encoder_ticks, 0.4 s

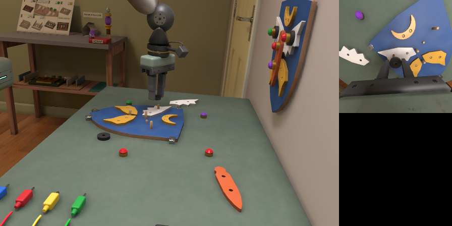R joints -23 49 -13 86 14 47 34, 616 143 64, -1 0 -100, -50 -87 0, 32. Torso joints 476. Camera 727 -701 332, -7 93 -36, 99 10 6
1790,2609,1895,3021,2209,2587,2436,32,476

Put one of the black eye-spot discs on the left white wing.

1795,2625,1897,3000,2210,2587,2435,31,476
